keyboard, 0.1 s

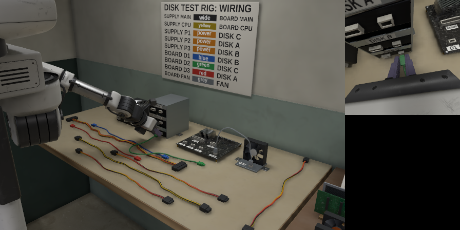R -67 520 1206, 48 70 52, 74 -1 -67, 15. Base. Camera 549, 0 34 94, 100 0 0

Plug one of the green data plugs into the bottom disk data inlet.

> d2 w2 x15
